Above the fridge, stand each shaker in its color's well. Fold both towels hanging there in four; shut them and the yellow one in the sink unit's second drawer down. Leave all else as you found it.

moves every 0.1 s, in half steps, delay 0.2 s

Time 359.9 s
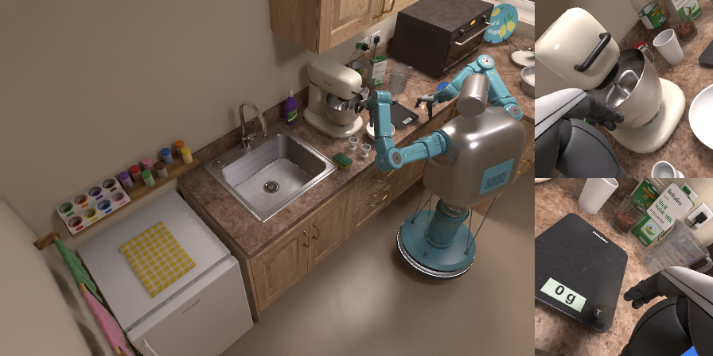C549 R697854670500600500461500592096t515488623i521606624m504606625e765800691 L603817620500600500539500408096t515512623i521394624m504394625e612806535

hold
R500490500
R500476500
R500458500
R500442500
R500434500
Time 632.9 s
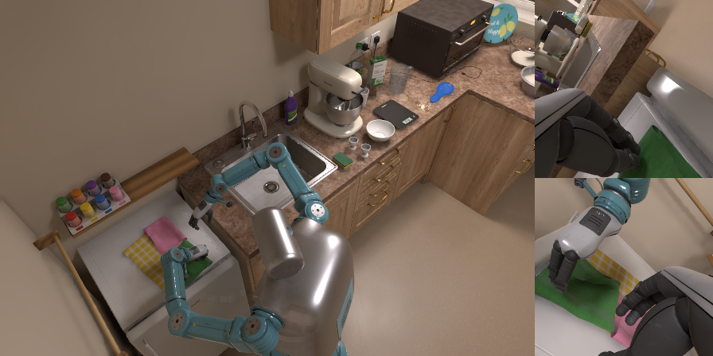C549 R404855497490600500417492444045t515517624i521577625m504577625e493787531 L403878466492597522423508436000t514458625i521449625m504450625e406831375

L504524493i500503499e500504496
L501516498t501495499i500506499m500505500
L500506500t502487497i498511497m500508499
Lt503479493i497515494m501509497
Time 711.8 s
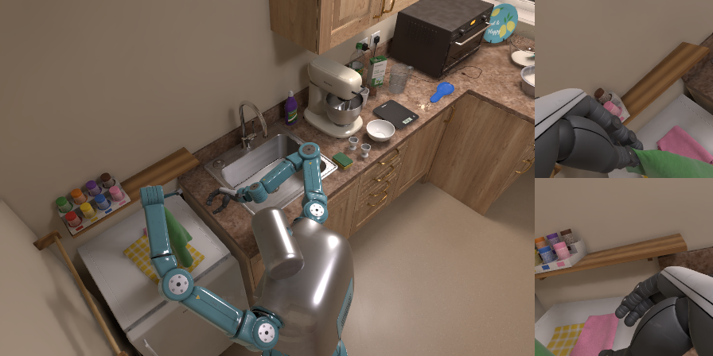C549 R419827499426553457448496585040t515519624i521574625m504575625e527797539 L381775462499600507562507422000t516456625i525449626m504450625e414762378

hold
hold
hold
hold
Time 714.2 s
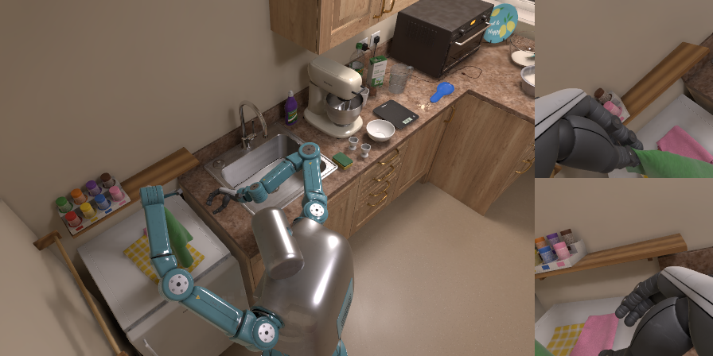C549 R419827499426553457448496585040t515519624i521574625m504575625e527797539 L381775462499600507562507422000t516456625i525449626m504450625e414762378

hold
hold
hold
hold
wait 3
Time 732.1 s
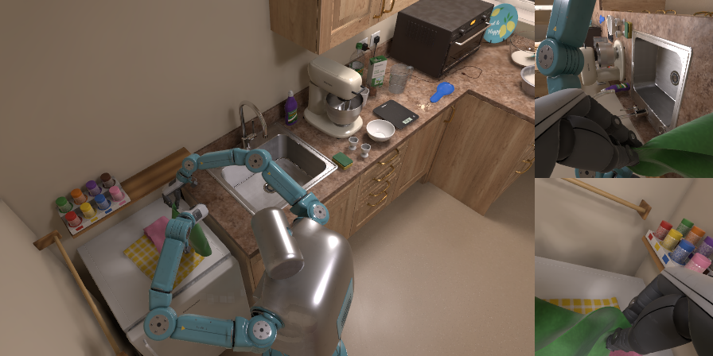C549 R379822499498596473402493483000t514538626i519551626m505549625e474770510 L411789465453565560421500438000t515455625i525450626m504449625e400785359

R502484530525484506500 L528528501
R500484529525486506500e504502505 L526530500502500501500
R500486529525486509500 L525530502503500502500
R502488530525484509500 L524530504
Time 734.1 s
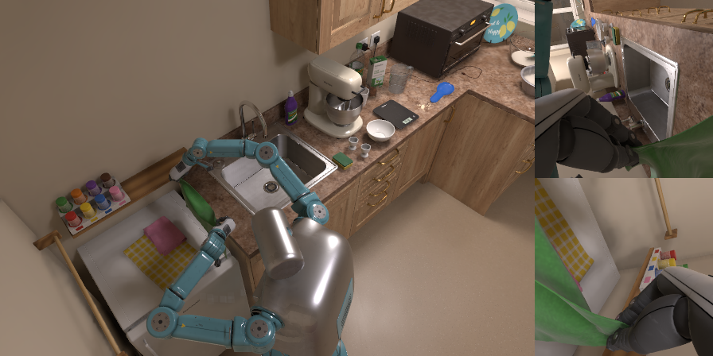C549 R381814530471588537422500438000t513539626i519551626m505549625e483773520 L431815468449557564422499438000t515455625i525450626m504449625e398797363

hold
hold
hold
hold
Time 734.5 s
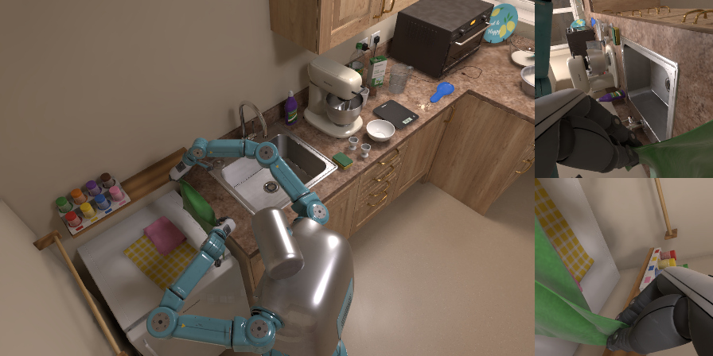C549 R381815530471588537422500438000t513539626i519551626m505549625e483773519 L431815468449557564422499438000t515455625i525450626m504449625e398797363

hold
hold
hold
hold
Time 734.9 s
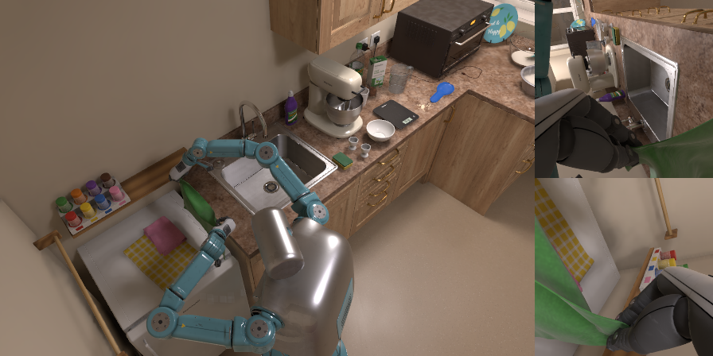C549 R381815530471588537422500438000t513539626i519551626m505549625e483773519 L431815468449557564422499438000t515455625i525450626m504449625e398797363

hold
hold
hold
hold
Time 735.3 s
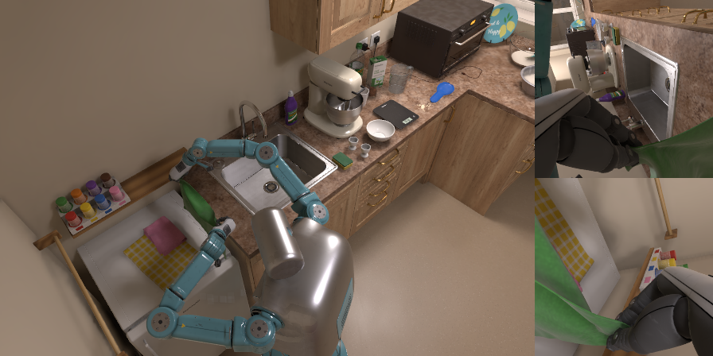C549 R381815530471588537422500438000t513539626i519551626m505549625e483773519 L431815468449557564422499438000t515455625i525450626m504449625e398797363

hold
hold
hold
hold
hold
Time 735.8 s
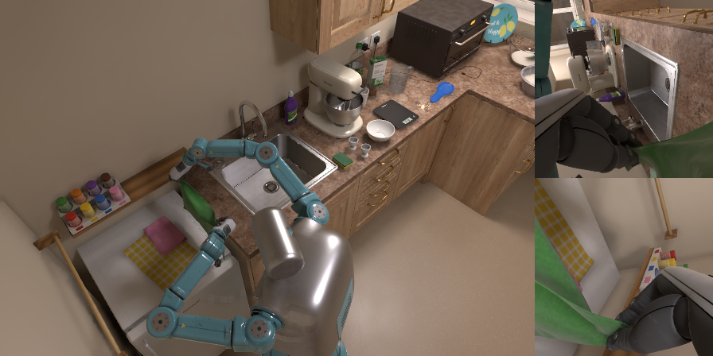C549 R381815530471588537422500438000t513539626i519551626m505549625e483773519 L431815468449557564422499438000t515455625i525450626m504449625e398797363

hold
R503502502 L503502502502500501500
R505506508 L507506504
R507510514502500501500 L513510506502500501500
R511512516 L518512509
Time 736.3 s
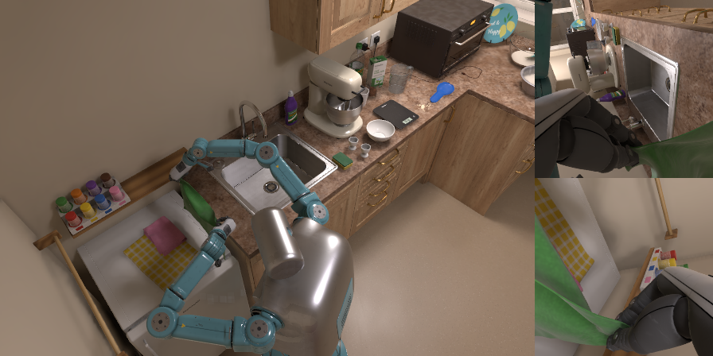C549 R381815531471588537422500438000t513539626i519551626m505549625e483773520 L432815468449557564422499438000t515455625i525450626m504449625e398798364

R512514518502500501500 L521514509502500501500e502506518
R511514519503500502500 L521514509504500500500e502508516
R510512518 L519512507e502512516
R509510515 L515510507502500501500
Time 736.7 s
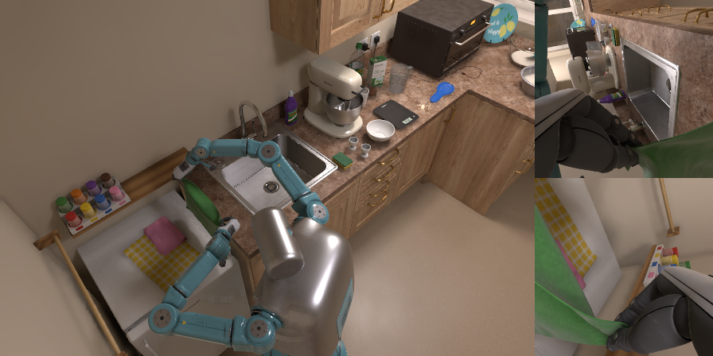C549 R384818534470588538422500438000t513539626i519551626m505549625e485774522 L435818470448555565422500438000t515455625i525449626m504449625e399799367

R508508510502500501500 L511508505
R505506508 L508506503
L504502500
hold
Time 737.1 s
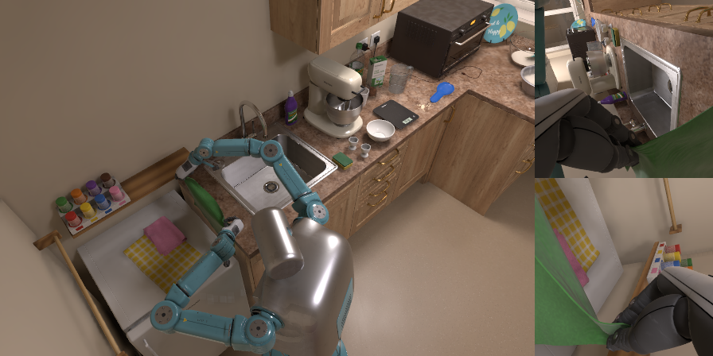C549 R385820537469587539422500438000t513539626i519551626m505549625e487775524 L438820471448554566422500438000t515455625i525449626m504449625e399801370

R500500500
hold
hold
hold
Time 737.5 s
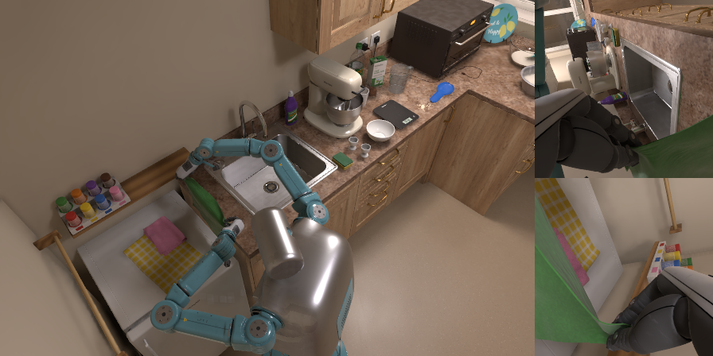C549 R385820537469587539422500438000t513539626i519551626m505549625e488775524 L438820471448554566422500438000t515455625i525449626m504449625e399802370

hold
hold
hold
hold
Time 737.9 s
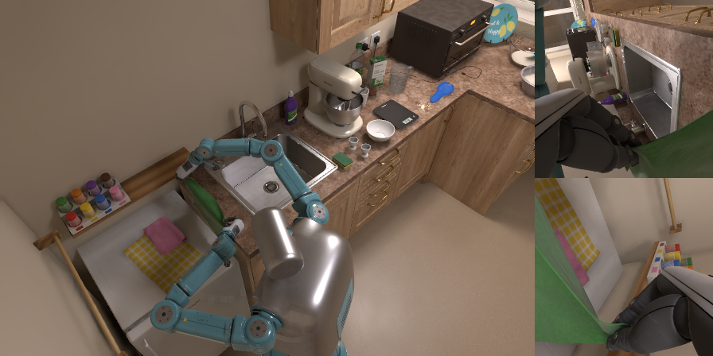C549 R385820537469587539422500438000t513539626i519551626m505549625e488775524 L438820471448554566422500438000t515455625i525449626m504449625e399802370

hold
R497506498 L498506496501498498500
R492514495501500498500 L493514493504498498500
R485524490503500495500 L486524489505500496500
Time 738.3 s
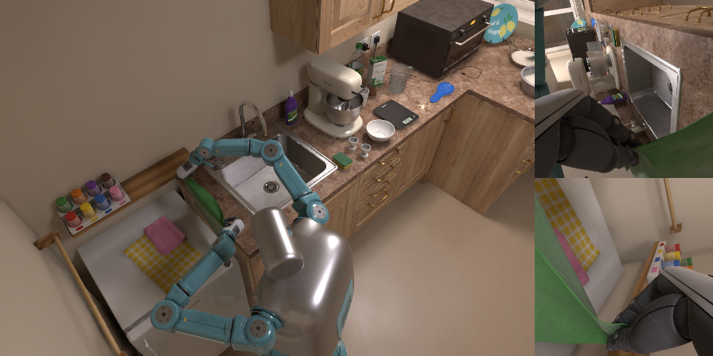C549 R385820537469587539422500438000t513539626i519551626m505549625e488775524 L438820471448554566422500438000t515455625i525449626m504449625e399802370

R480530487506500494500 L484530485504500493500
R479534484506500494500 L481534481504500493500
R481534485506500494500 L480534483504500493500
R481532485 L482532484503500495500
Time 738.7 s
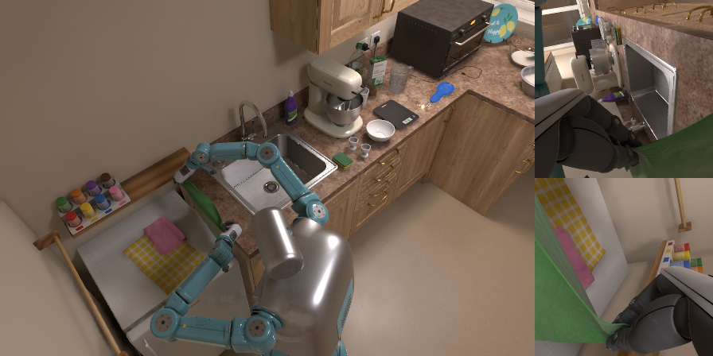C549 R382825535472587541422504438000t513539626i519551626m505549625e484777522 L436825469450554567422505437000t515455625i525449626m504449625e399807366

R479532484 L482532484502500497500
R479534484501500498500 L480532483502500497500
R479532484502500497500 L480532483502500497500
R479532484 L480532483502500497500
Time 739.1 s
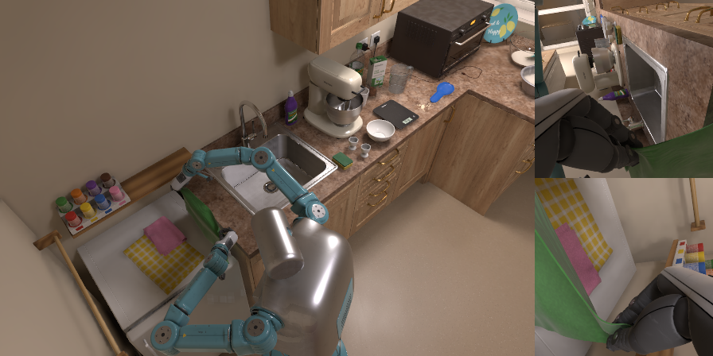C549 R378832532474586543422507438000t513539626i519551626m505549625e478779519 L431832465451554569422510438000t515455625i525449626m504450625e399814358

R479532484503500499500 L480532483504500498500
R479534484 L480534483
R479532484 L480534483
R480532483498498503500 L480532483497500501500
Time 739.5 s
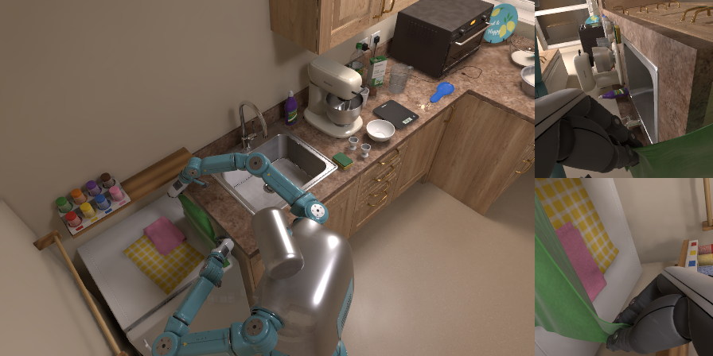C549 R374839528475586544422510438000t513539626i519551626m505549625e473783516 L427839462453553570423513438000t515455625i525449626m504450625e400819350

R481530485497500505500 L480530483495500504500
R481532485497500505500 L480530483494500506500
R479532484497500505500 L480530483494500506500
R479532484495500504500 L480532483494500506500
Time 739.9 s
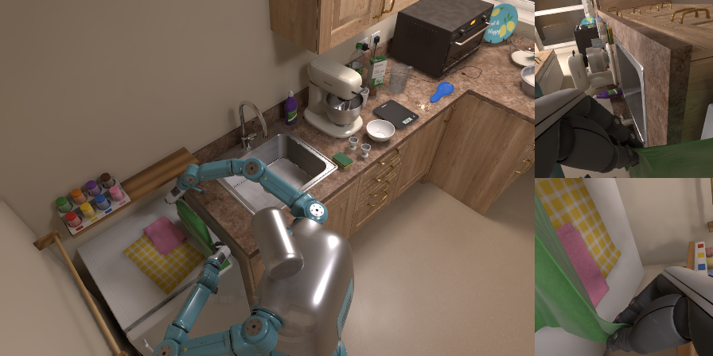C549 R369846525474586543422507438000t513539626i519551626m505549625e469787513 L423846458452554569422510438000t515455625i525449626m504450625e401821344

R479532484496500507500 L482532484496500507500
R483530486497500505500 L484530485496500507500
R484524487498500503500 L484524487494500506500
R489518491498498503500 L488518490495500504500
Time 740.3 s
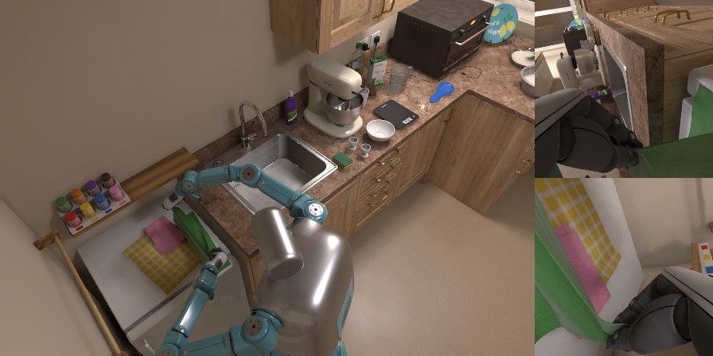C549 R365853521470587540422502438000t513539626i519551626m505549625e466793511 L418853455449554567422504438000t515455625i525449626m504449625e401821341

R493512496 L493510493
R496506500499500502500 L498504496
R498502499
hold
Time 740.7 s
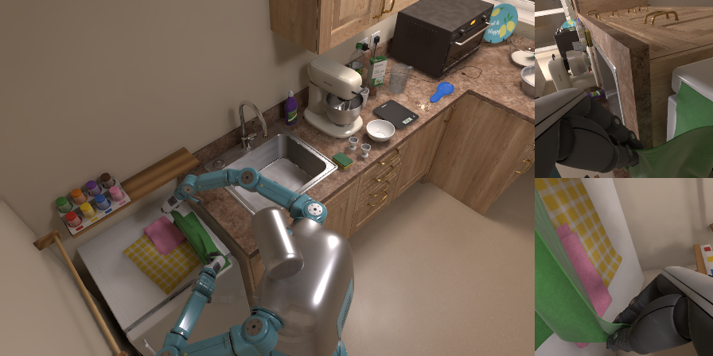C549 R363856520469587539422500437000t513539626i519551626m505549625e464798509 L416856453448554566422501438000t515455625i525449626m504449625e402821339

hold
hold
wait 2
R503506502499500502500 L502506501497500505500
R507512504498500503500 L505514503495500508500
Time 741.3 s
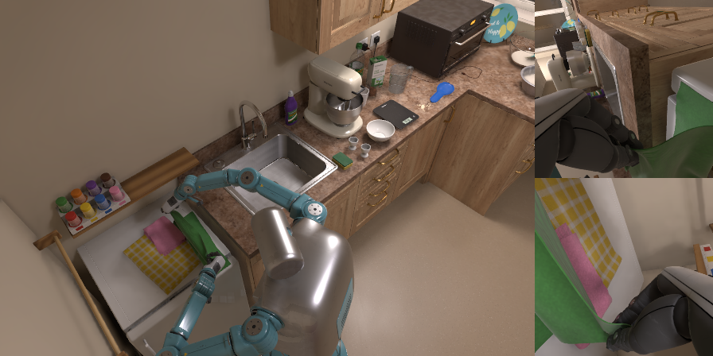C549 R363856519469587539422500438000t513539626i519551626m505549625e464798509 L416856453448554566422501438000t515455625i525449626m504449625e402821339

R509522508497500505500 L508522505490500512500
R512530510496500507500 L508528505485498516500
R514534511494500506500 L510532507484498518500
R514534511494500506500 L509532508485500519500
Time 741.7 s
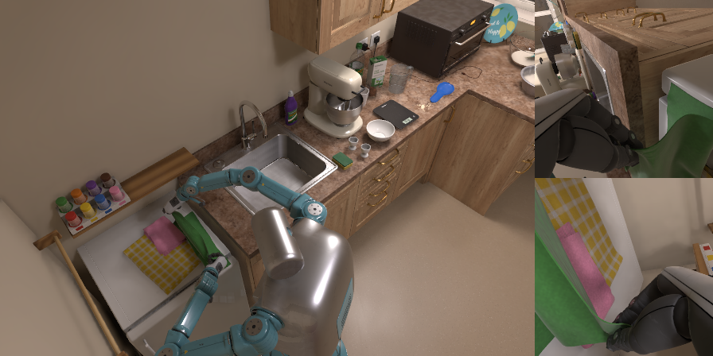C549 R364860520466586537422496438000t513539626i519551626m505549625e466799511 L417860453444554563422491438000t515455625i525449626m504449625e402822341

R514532511495500508500 L509532508485500519500
R514532511495500508500 L512532508484500518500
R517530514 L515530510485500516500
R519528515498500503500 L516528513487500516500
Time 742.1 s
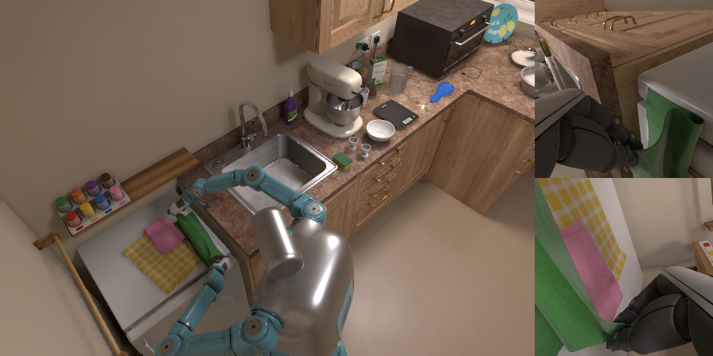C549 R367867523462586534422490438000t513539626i519551626m505548625e470804516 L418867455436552557425474439000t514455625i525450626m504449626e401825349

R519526515498500503500 L517526514487500516500
R522526517498500503500 L521524516486500517500e506504554
R521526519498500503500 L520524517486500517500e506502556
R521526516498500503500 L520524517487500516500
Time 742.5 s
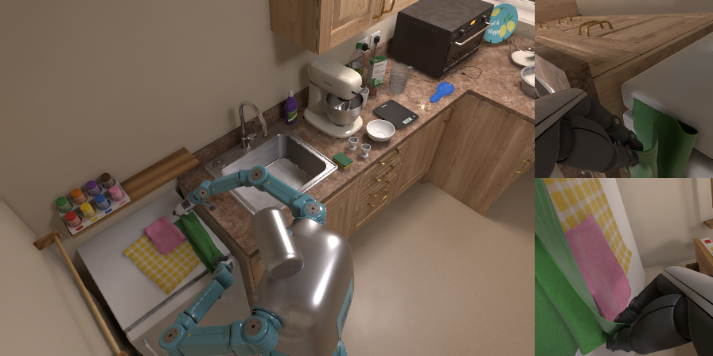C549 R371873526460586532422486439000t513539626i519551625m505548625e474808520 L421873458430549552429459443000t514455625i525450626m504449626e402827358

R519524515 L517522514488500511500
R516518513499498502500 L516518513489500510500
R512514510 L512514508492500509500
R507510507497500501500 L508510505496500507500
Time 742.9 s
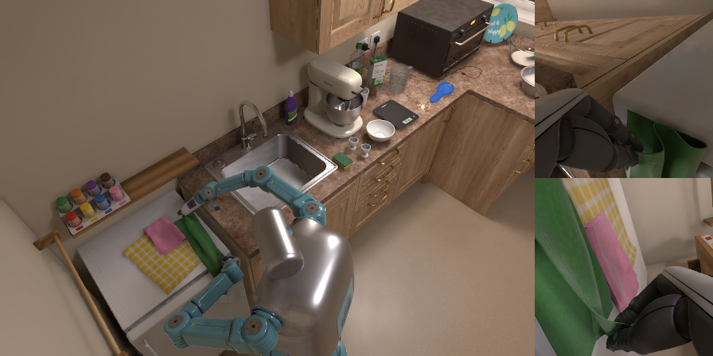C549 R375878529458585531423484439000t513539626i519551625m505548625e478813523 L425877461425546547434447447000t514455625i525450626m504449626e404829369

hold
hold
L500500500
hold
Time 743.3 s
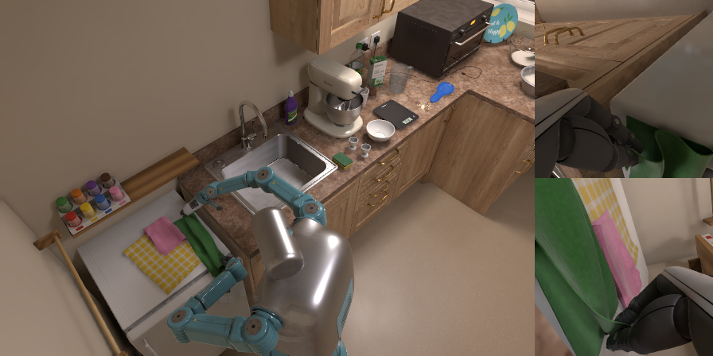C549 R377880530457585530423483439000t513539626i519551625m505548625e480815524 L426879462423544546436443449000t514455625i525450626m504449626e405830374

hold
R500500500
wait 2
Re496494500
hold
R498496499 L499496497
R497492498 L498490496502500497500
R495482497 L494480494505500492500
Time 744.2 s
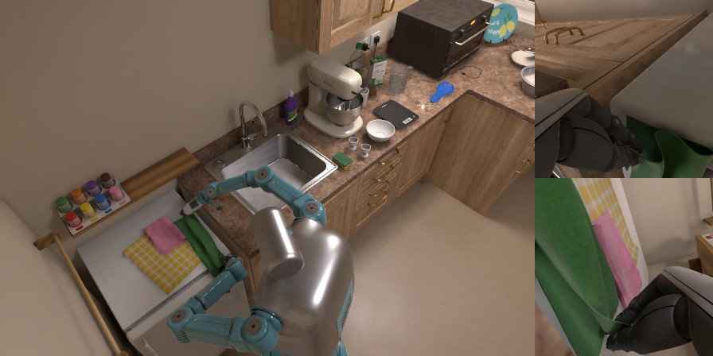C549 R377879530457585530423483439000t513539626i519551625m505548625e480814524 L426879462423544546436443449000t514455625i525450626m504449626e405830374

R491472492503500499500 L491468492510500488500
R489466491504500498500 L489460488511500486500
R488464490 L489460488513500484500
R488464490501500498500 L487462487513500484500
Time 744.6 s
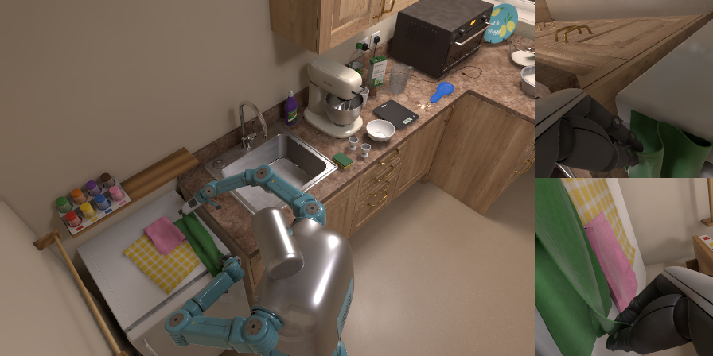C549 R376876529457585530423483439000t513539626i519551625m505548625e479811524 L425875461426546548433448446000t514455625i525450626m504449626e404828370

R488466490502500497500 L485462486513500484500
R484468487502500497500 L480464483514500483500
R479472484505500496500 L477468480514500483500
R478474483505500496500 L474472478514500483500
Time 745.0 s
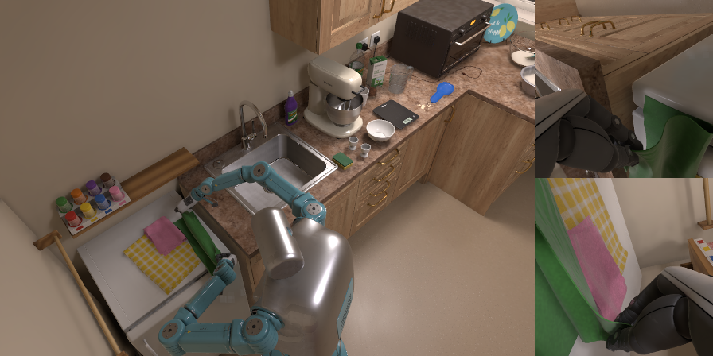C549 R373868527459586532423486438000t513539626i519551625m505548625e476804522 L423867458431550552428461442000t514455625i525450626m504449626e401824360

R477474480505500496500 L474472478514500483500
R477474480503500495500 L474474478514500483500
R476474482503500495500 L474474478513500484500
R476480482504500493500 L472480477513500484500
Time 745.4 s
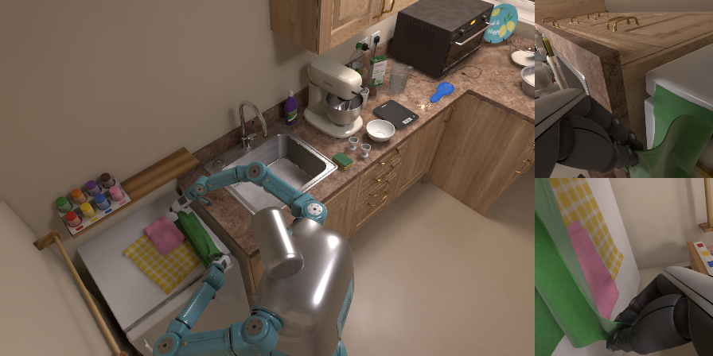C549 R369863523462586534422490438000t513539626i519551626m505548625e472799518 L418860454438553558424477439000t515455625i525450626m504449626e400821348

R474488481507500493500 L470490476514500483500
R472496477508500491500 L470500473514500483500
R470504476508500491500e457510441 L468508472514500483500
R469506478508500491500e455524433 L470510473513500484500
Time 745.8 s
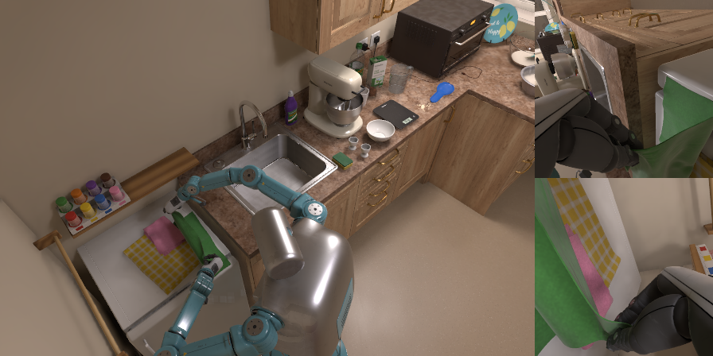C549 R364858519466586537422496438000t513539626i519551626m505548625e465797511 L412856450445555563422493438000t515455625i525449626m504449626e402818337

R471506479510500492500 L472510477511500486500
R478506483507500493500 L477508480509500489500
R484502487505500496500e471552424 L483506486507500493500
R495504492e479540441 L491504492503500495500
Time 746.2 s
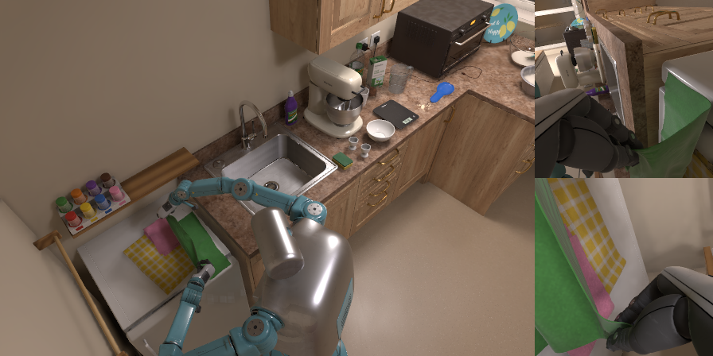C549 R358859515472586542422505438000t513539626i519551626m505548625e457802498 L406858445452555568422508438000t515455625i525449626m504449626e403814329

R501502498503502499500e489520469
Re497506491
Re497500501 L501500498500500500500
hold
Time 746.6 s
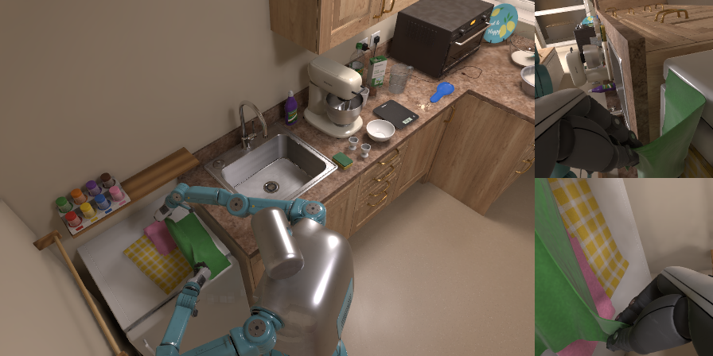C549 R356860513474586544422508438000t513539626i519551626m505549625e452810486 L403859443454554570423513438000t515455625i525449626m504449626e403810328

hold
L502500501
hold
hold
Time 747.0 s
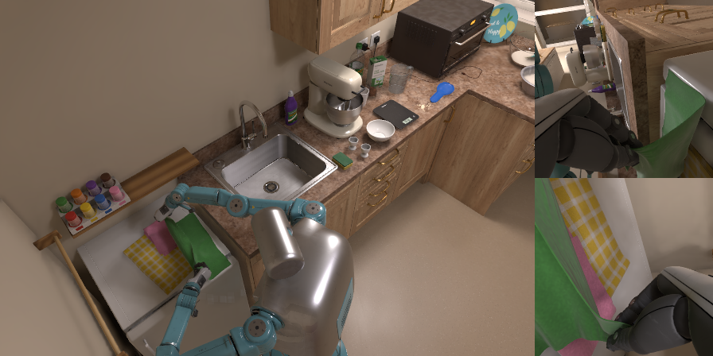C549 R356860513474586545422509438000t513539626i519551626m505549625e452810485 L403859442453554570423513438000t515455625i525449626m504449626e403810328

hold
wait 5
R499498509498500503500e512474551 L507498504498500503500
R506500516493500507500e529450592 L512498510492500509500
R519496522487498513500e543452606 L521496519487500516500
